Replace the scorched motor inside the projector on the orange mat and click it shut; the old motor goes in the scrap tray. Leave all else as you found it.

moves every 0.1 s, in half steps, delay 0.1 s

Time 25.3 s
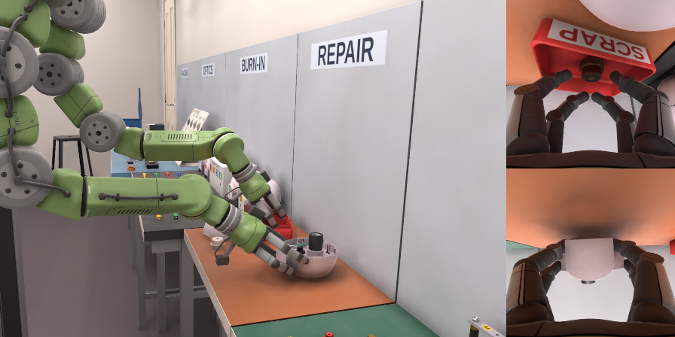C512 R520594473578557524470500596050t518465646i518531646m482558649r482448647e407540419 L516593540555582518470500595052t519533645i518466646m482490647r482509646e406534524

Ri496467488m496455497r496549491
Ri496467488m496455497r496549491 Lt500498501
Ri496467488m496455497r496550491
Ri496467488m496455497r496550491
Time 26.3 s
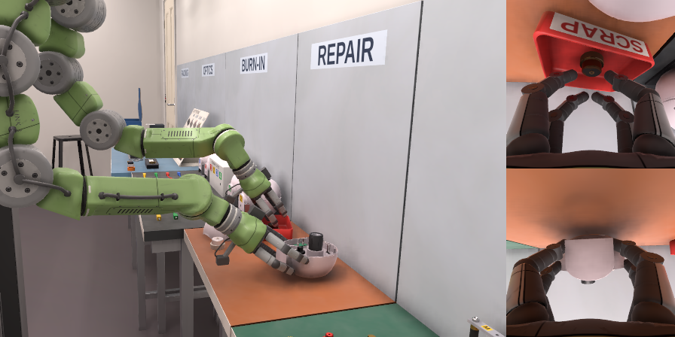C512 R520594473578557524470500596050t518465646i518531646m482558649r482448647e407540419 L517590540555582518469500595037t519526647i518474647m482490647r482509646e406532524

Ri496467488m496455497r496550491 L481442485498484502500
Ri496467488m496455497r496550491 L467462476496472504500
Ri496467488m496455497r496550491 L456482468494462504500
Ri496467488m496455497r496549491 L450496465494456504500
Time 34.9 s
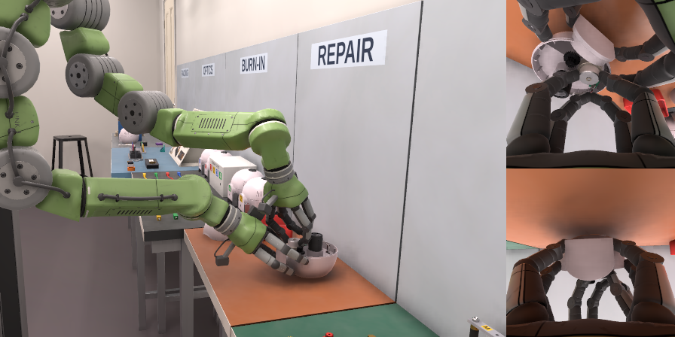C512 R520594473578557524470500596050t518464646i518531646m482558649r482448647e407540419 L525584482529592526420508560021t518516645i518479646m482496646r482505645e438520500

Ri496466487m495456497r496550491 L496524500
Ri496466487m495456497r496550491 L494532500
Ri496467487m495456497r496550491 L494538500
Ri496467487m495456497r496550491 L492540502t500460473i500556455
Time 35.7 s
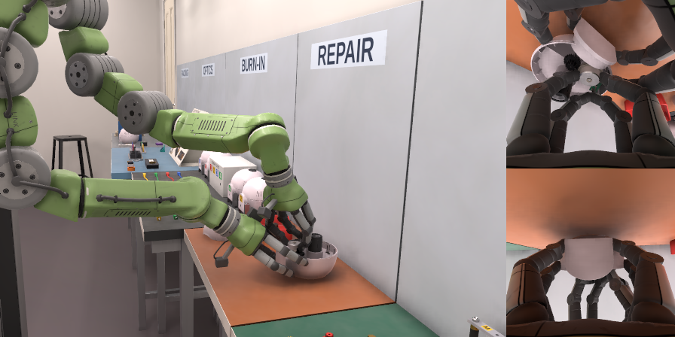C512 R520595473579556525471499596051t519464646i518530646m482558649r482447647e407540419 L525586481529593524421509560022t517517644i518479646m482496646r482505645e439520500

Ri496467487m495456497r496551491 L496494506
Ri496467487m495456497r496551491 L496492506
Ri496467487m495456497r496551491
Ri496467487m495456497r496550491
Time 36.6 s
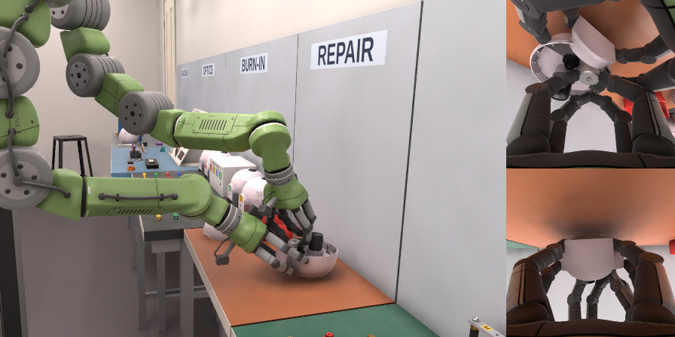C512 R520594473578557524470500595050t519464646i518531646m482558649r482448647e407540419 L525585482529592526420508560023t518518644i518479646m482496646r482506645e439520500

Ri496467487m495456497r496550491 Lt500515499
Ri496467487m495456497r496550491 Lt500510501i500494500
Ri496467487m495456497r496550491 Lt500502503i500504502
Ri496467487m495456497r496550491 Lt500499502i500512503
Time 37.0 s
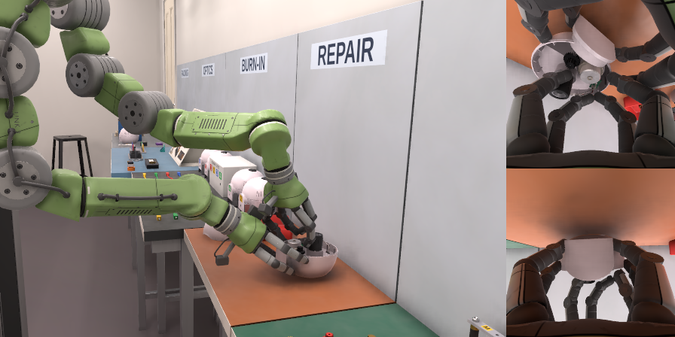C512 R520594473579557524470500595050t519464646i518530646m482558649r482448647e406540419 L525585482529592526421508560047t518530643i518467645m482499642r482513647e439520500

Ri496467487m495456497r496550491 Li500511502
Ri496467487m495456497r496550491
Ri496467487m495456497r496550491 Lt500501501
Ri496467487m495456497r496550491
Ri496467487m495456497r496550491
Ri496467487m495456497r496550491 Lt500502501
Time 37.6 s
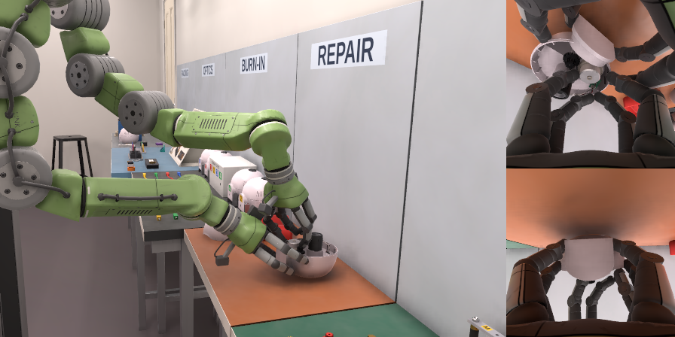C512 R520594473579557524470500595050t519464646i518530646m482558649r482448647e406540419 L525585482528592526420508560036t518529645i518477648m482499642r482513647e439520500

Ri496467487m495456497r496550491 L496498502
Ri496467487m495456497r496550491 L498488502
Ri496467487m495456497r496550491 L498476502
Ri496467488m495456497r496550491 L500468502t500501501
Ri496467488m495456497r496550491 L500474502
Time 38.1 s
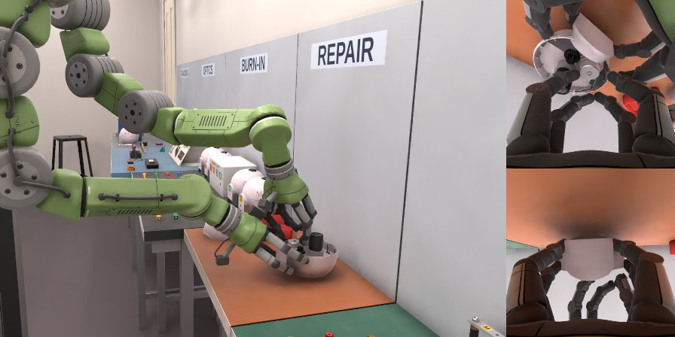C512 R520594473578557525470500595050t519464646i518530646m482558649r482448647e407540419 L525581482528592526420508560037t518530646i518477648m482499642r482513647e438519500

Ri496467487m495456497r496550491
Ri496467487m496456497r496550491
Ri496467487m496456497r496550491
Ri496467487m496456497r496550491 L498498500
Ri496467487m496456497r496550491 L500496500504500504500t501495500i500508499m500496505r500494500
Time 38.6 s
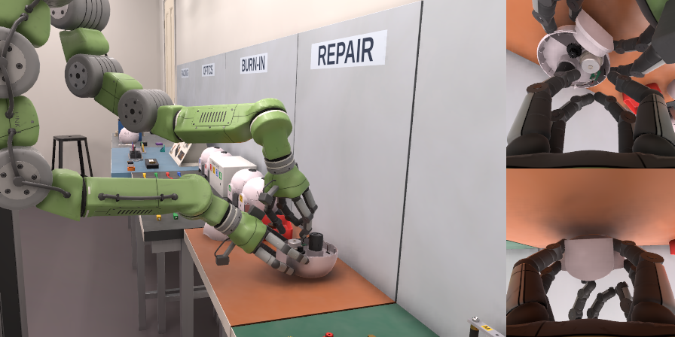C512 R520594473578557525470500595050t519464646i518530646m482558649r482448647e407540419 L526579482528592526420508560037t518531647i518478648m482499642r482513647e438519500

Ri496467487m496456497r496550491 L506494498509500512500
Ri496467487m496456497r496550491 L508494496509500512500t500495500i500507499m500498503r500494499
Ri496467487m496456497r496550491 L504498498504500508500t500495500i500506500m500501501r500494499
Ri496467487m496456497r496550491 L498502500t500495500i500506500
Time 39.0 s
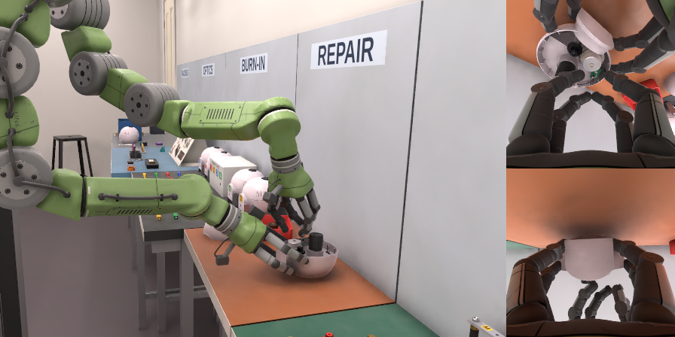C512 R520594473578557524470500596050t519464646i518530646m482558649r482448647e407540419 L527579482523593530420500560025t518526647i518485647m482494647r482509647e443515497

Ri496467487m496456497r496550491 L496502502t500495500i500506500
Ri496467487m496456497r496550491 L496502502t500495500i500506499m500502499
Ri496467487m496456497r496550491 L498502502t500495500i500506500
Ri496467487m496456497r496550491 L498502500t500495500
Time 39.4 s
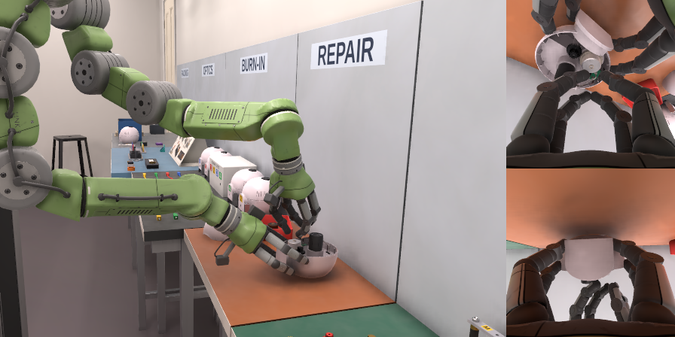C512 R520594473578557525470500595050t519464646i518530646m482558649r482448647e407540419 L526579482522593531420499560012t518520647i518491647m482494648r482507648e444514497

Ri496467487m496456497r496550491 L498502500t500495500i500503500
Ri496467487m496456497r496550491 L498506500t500495500
Ri496467487m496456497r496550491 L498510500t500495500
Ri496467487m496456497r496550491 L498516500t500495500
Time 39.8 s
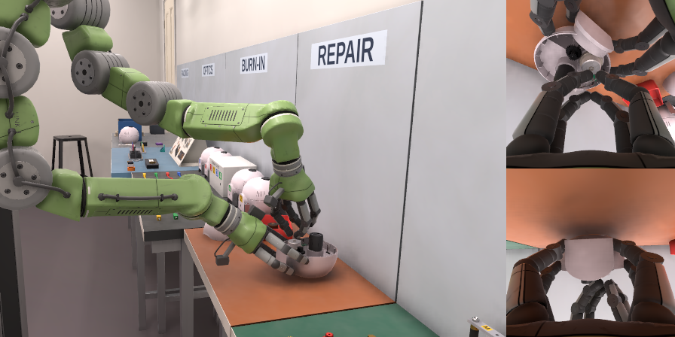C512 R520594473578557525470500595050t519464646i518530646m482558649r482448647e407540419 L526580482522593531420499560002t518513647i518496647m482494647r482507648e444514497

Ri496467487m496456497r496550491 L498522502t500495500
Ri496467487m496456497r496550491 L496530502t500495500
Ri496467487m496456497r496550491 L496540504t500495500
Ri496467487m496456497r496551491 L494546504t501495500
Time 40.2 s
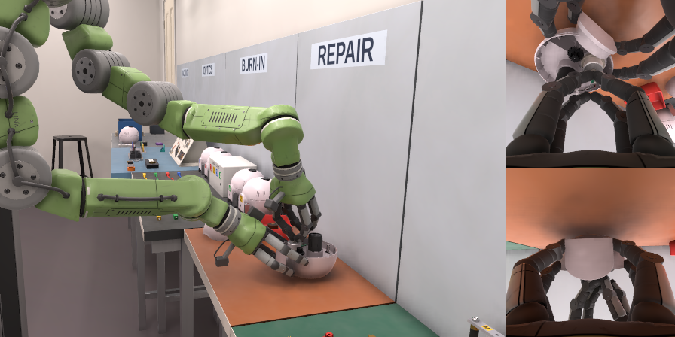C512 R520594473578557525470500596051t519464646i518531646m482558649r482447647e407540419 L527582481522593530420500560000t518509646i518497646m482494647r482507648e445514496

Ri496467487m496457497r496551491 L492550508t501485492i500521488m500525486r500475486
Ri496467487m496457497r496551490 L491540511t502471480i500540468m500544464r500456464
Rt501518495i496467487m496457497r496551490 L491520513t502461467i500550447m500552443r500447443
Ri496467487m496456497r496551491 L491500513t502462469i500550448m500551444r500448444
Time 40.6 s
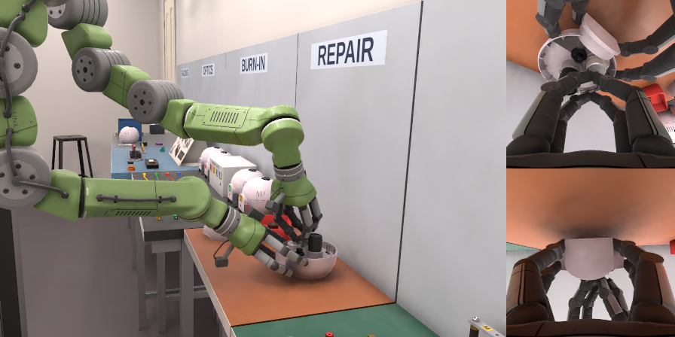C512 R520595473579557525471499596051t519464646i518531646m482558649r482447647e407540419 L528583480522593529420500561000t517506645i518497644m482496646r482505647e446514496

Ri496467487m496456497r496551491e502502500 L493482510i500550449m500551446r500448445e490496503
Ri496467487m496456497r496550491 L494470506e494490502
Ri497467487m496456497r496550491 L498464502
Ri497467487m496456497r496550491 L498474500
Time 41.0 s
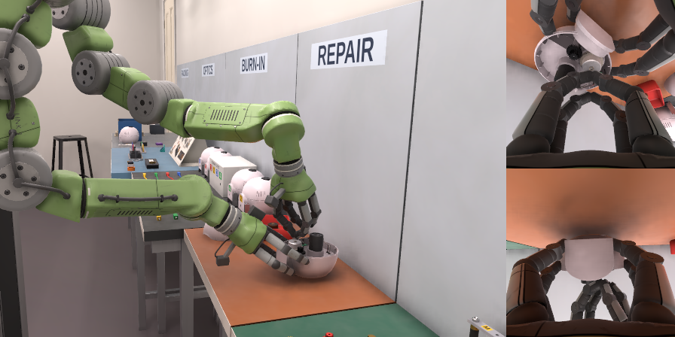C512 R520594473578557525470500596050t519464646i518531646m482558649r482448647e406541419 L527580482521593530420499560000t518505644i518497644m482497646r482505646e444514497

Ri497467487m496456497r496550491 L498488500
Ri497467487m496456497r496550491
Ri497467487m496456497r496550491 L498498502
Ri497467487m496456497r496550491
Ri497467487m496456497r496550491 Lt500467475i500546457m500547455r500452454
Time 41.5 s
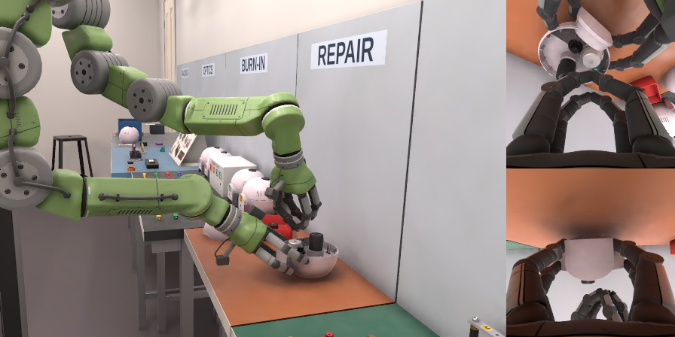C512 R520594473578557524470500596050t519464646i518531646m482558649r482448647e407540419 L527576482522593530420499560000t518505644i518497644m482497646r482505646e444513497

Ri497467487m496456497r496550491 L496496504t500471478i500542463m500543461r500456460
Ri497467487m496456497r496550491 L489484513502502498500t500490495i500523487m500524485r500474484
Ri497467487m496456497r496550491 L479474525506504496500t501536509i500472509m500473507r500525507
Ri497467487m496456497r497550491 L459476548512508491500t501565503i500430504m500431502r500568502
Ri497467487m496456497r497550491 L442484569515512487500t500565499i500426501m500428500r500571500
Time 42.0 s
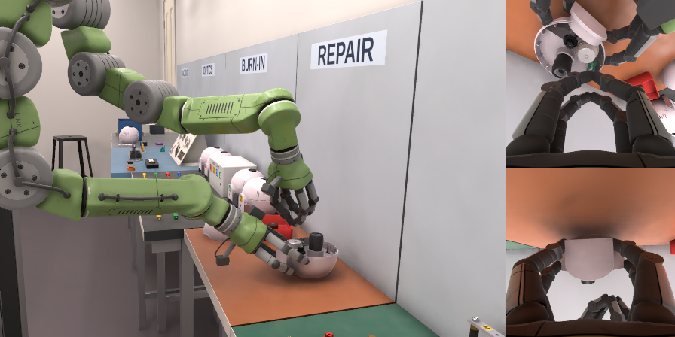C512 R520594473578557525470500596050t519464646i518531646m482558649r482448647e406540419 L525573484524592532421499562000t518511647i518497646m482494647r482506647e441514499

Ri497467487m496456497r497550491 L432494578517512487500t500539493m500450493
Ri497467487m496456497r497550491 L432500580517512489500i500481494m500482494r500518494
Ri497467487m496456497r497550491 L432504582514514493500t500503499
Rt500518496i497467487m496456497r497550491 L432506582508514500500i500500499m500499499r500500499
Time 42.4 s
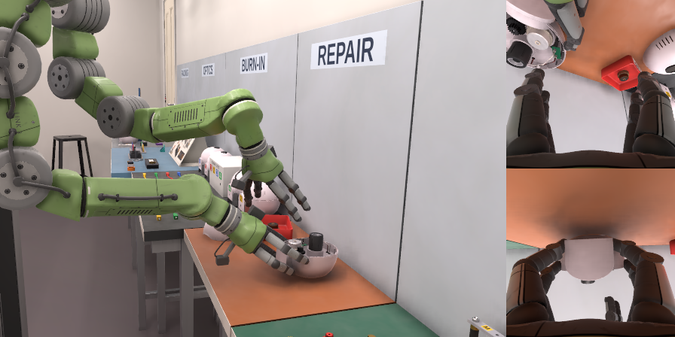C512 R520594473578557524470500596050t519464646i518531646m482558649r482447647e407540419 L512571500535585539427499568126t518576647i518425648m482426648r482575648e421524509

Ri497467487m496456497r497550491e502502500 L434504582498514508500t500499500e420506548
Ri497467487m496456497r497550491 L434504582489514517500
Ri497467487m496456497r497550491 L436504582481512523500t500499500r500500499
Ri497467487m496456497r497550491 L438506579475512527500
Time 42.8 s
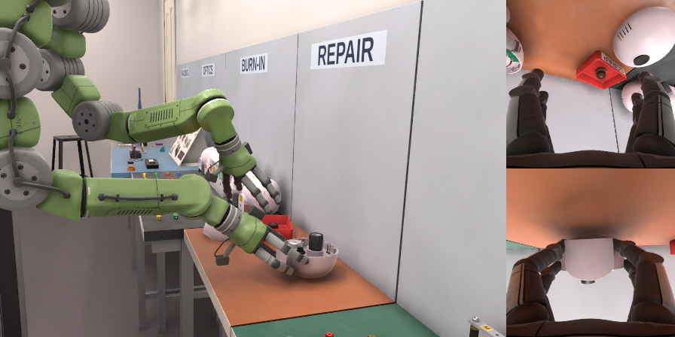C512 R520594473578557524470500596050t518464646i518530646m482558649r482448647e407541419 L498572517535588533436497576126t518575647i518426647m482425647r482575647e403527519

Ri497467487m496456497r497550491 L440512577474514529500t500499500i500501500m500501500r500499500
Ri497467487m496456497r497550491 L442522573476512529500
Ri497467487m496456497r497550491 L457534554483508523500
Ri497467487m496456497r497550491 L476538533489506515500
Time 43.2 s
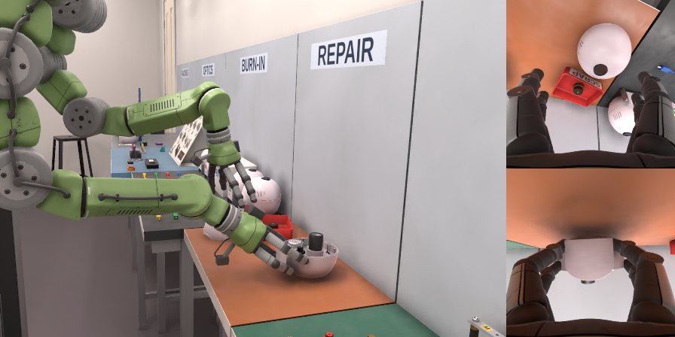C512 R520594473578557524471500596050t518464646i518530646m482558649r482448647e407541419 L485575533518597513444500583126t518574647i518426647m482426647r482574647e397525523

Ri497467487m496456497r497550491 L489526515
Ri497467487m496456497r497550491
Ri497467487m496456497r497550491
Ri497467487m496456497r497550491
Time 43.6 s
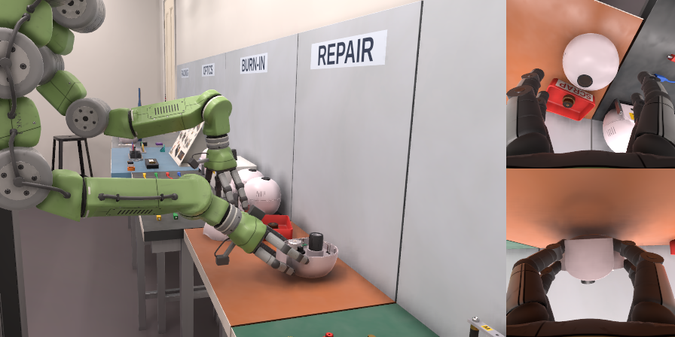C512 R520594473578557524471500596050t518464646i518530646m482558649r482448647e407541419 L481581537512599507446501584126t518574647i518427647m482426647r482574647e398525523

Ri497467487m496456497r497550491
Ri497467487m496456497r497550491
Ri497467487m496456497r497550491 L498510500
Ri497467487m496456497r497550491 L500528500
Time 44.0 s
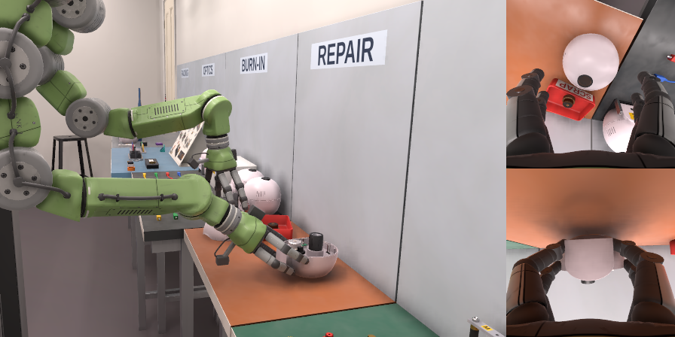C512 R520594473578557524471500596050t518464646i518530646m482558649r482448647e407541419 L481581537512599508446500584126t518574647i518426647m482426647r482574647e398525523

Ri497467487m496456497r497550491 L500542500500500502500
Ri497467487m496456497r497550491 L500548500
Ri497467487m496456497r497550491 L498550500
Ri497467487m496456497r497550491 L498544500
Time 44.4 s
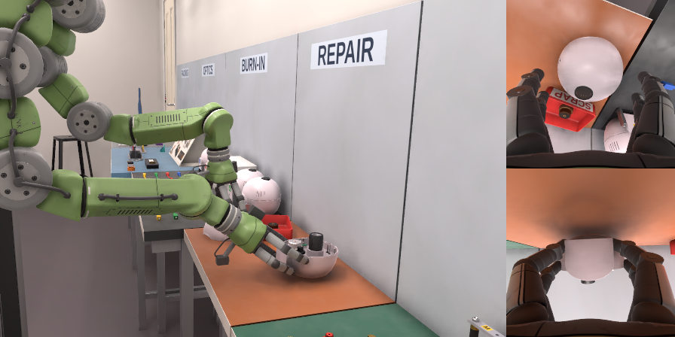C512 R520594473578557524471500596050t518464646i518530646m482558649r482448647e407541419 L482590537511599508446500584126t518574647i518426647m482426647r482574647e398527523

Ri497467487m496456497r497550491 L498538500
Ri497467487m496456497r497550491 L498536500
Ri497467487m496456497r497550491 L498528500
Ri497467487m496456497r497550491
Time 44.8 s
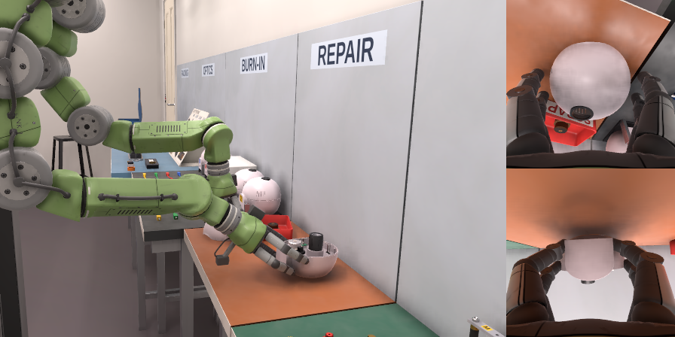C512 R520594473578557524471500596050t518464646i518530646m482558649r482448647e407541419 L481599537511599508446500584126t518574647i518426647m482426647r482574647e398530523

Ri497467487m496456497r497550491
Ri497467487m496456497r497550491
Ri497467487m496456497r497550491
Ri497467487m496456497r497550491
Ri497467487m496456497r497550491
Ri497467487m496456497r497550491
Ri497467487m496456497r497550491 L500498498
Ri497467487m496456497r497550491
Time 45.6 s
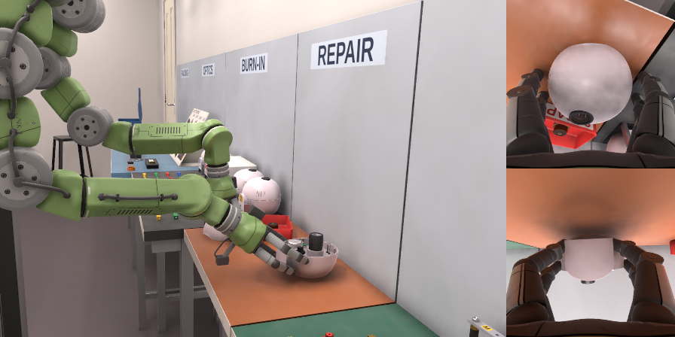C512 R520594473578557524471500596050t518464646i518530646m482558649r482448647e407541419 L481599537511599508446500584126t518574647i518426647m482426647r482574647e398530523

Ri497467487m496456497r497550491
Ri497467487m496456497r497550491
Rt501514498i498474492m497467500r497539496 Lt500497500i500502500m500503500r500497500
Rt500505499i499491498m499489501r499513500 Lt500491500i500508500m500508500r500492500
Rt500499500i500501500m500501500r500499500 Lt500488500i500511500m500512500r500489500
Rt500499500i500501500m500501500r500499500 Lt500489500i500511500m500511500r500490500
R498498500t500499500i500501500m500501501r500499501 Lt500496500i500499500m500499500r500501500
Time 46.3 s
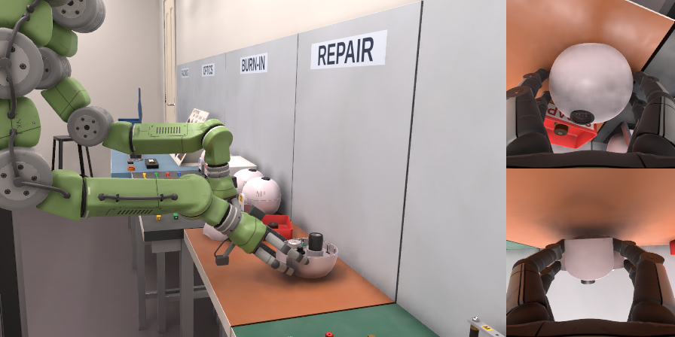C512 R520594473578557524471500596053t518463646i518532646m482559648r482446647e407541419 L482599537511599508446500584115t518566647i518434647m482434647r482566647e398530523

Rt500498500i500502500m500502501r500499501 Lt500500502i500506502m500506502r500495502
Rt500493500i500507500m500506501r500495501 Lt500495503i500514504m500514504r500487503
Rt500480500i500521500m500511499r500488500 Lt500492503i500519503m500519503r500483503
Rt500478500i500528500r500480498 L498500500t500491502i500515503m500515503
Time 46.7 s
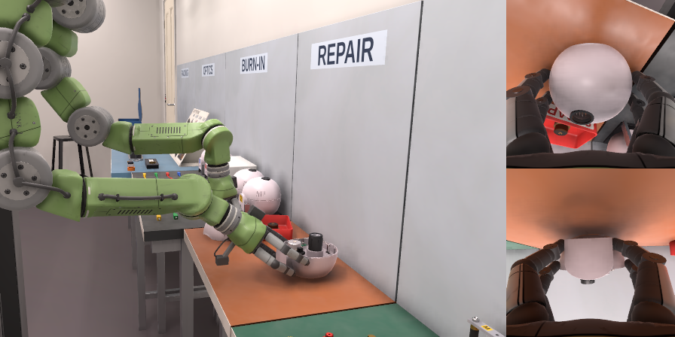C512 R520594473578558524471500596060t518459647i518535646m482563649r482442648e407541419 L482599537511599508446500584111t518564648i518437648m482437648r482564648e398530523

Rt500483500i500524500m500506498r500487499 Li500513502r500483503
Rr500495499
Rm500502499r500503500
Ri500501500r500504500
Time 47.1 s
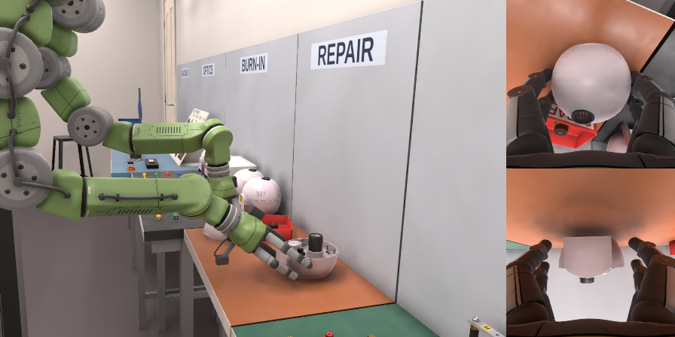C512 R520594473578558524470500596110t518437647i518563647m482572647r482425647e407541419 L482599537511599508446500584106t518562649i518440649m482440649r482561649e398530523

Rr500504500 Lr500486502
Rr500504500
R498498500r500504500
Rr500504500
Rr500504500
Rm500498500 L498496500m500511501
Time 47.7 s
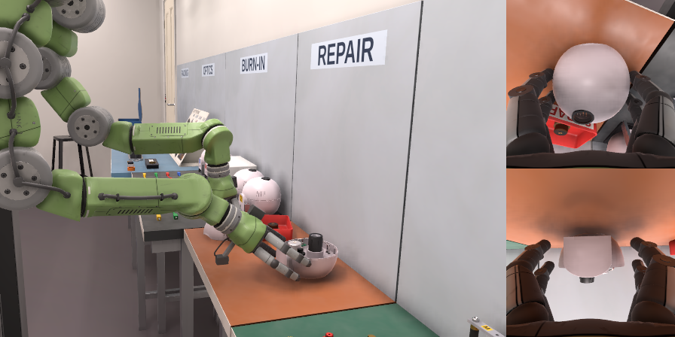C512 R520594473578558524470500596112t518436647i518564647m482574647r482434647e407541419 L482599537511599508446500584103t518561649i518441649m482441649r482560649e398530523

R498498500m500497500 L498474500
R496496498m500496500e500502500 L500444500e498480500
R484490495m500496500e498504498 L502418496500502500500e502472500
R472484492m500496500e490502493 L507406488e510470499
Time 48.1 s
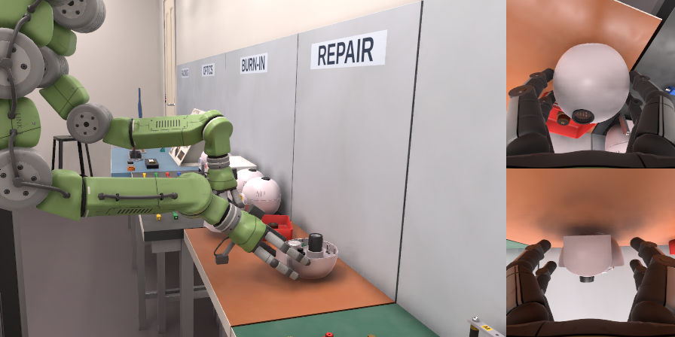C512 R519593473578558524470500596112t518436647i518564647m482570647r482437647e406541419 L482591537512599508446500584103t518561649i518441649m482441649r482560649e398529523

R465482488m500496500 L526408467500504500500
R463480488m500496500 L545420444500506500500
R465482490 L558444427500510500500
R472484492 L566464418500510500500
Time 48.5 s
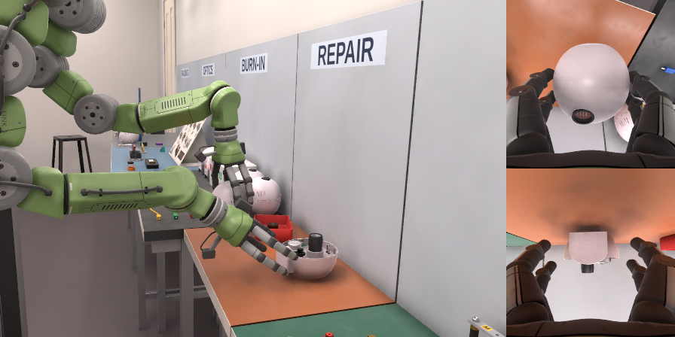C512 R512589471578558524471500596112t518436647i518564647m482564647r482437647e401540415 L489573529512599507449500586103t518561649i518442649m482441649r482560649e403523523

R482490493 L572482414500510500500
L571490412500512500500
L569496412498512500500
L570498414498512498500
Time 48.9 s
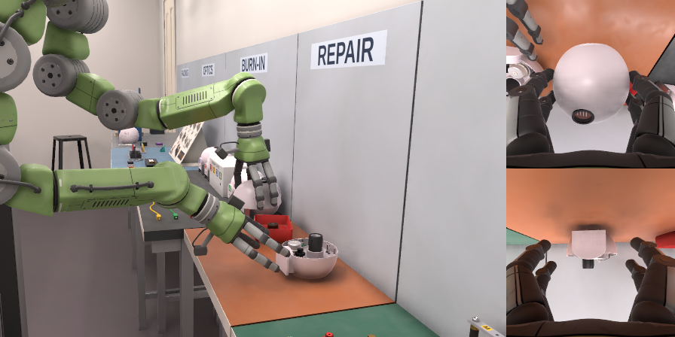C512 R509588470578558524471500596112t518436647i518564647m482563647r482437647e398538412 L504570510512599507457499590103t518560649i518442649m482441649r482560649e419520519

L572500414498512498500
L569500412498510498500
L569500412498510498500
L568504416500510498500
